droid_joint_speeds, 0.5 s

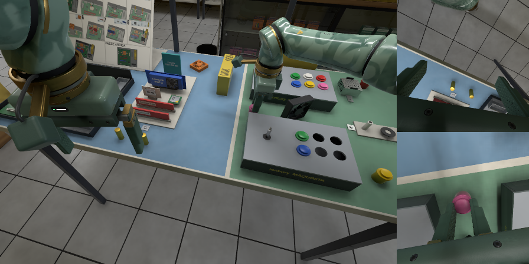R joints 100 22 -103 60 -111 93 -71, 623 -183 41, 0 1 -100, 98 -17 0, 23. L joints 131 45 -103 132 144 -100 114, 350 160 201, 0 0 -100, 0 100 0, 110. Torso joints 283. Base. Camera 165 0 463, 63 0 -77, 0 -100 0

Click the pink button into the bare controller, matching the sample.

[0.35, 0.33, -0.02, 0.51, 0.02, 0.26, 0.04, 0.89, 0.00, 0.00, 0.00, 0.00, 0.00, 0.00, 0.00, 0.00, 0.000, 0.000, 0.000, 0.000]
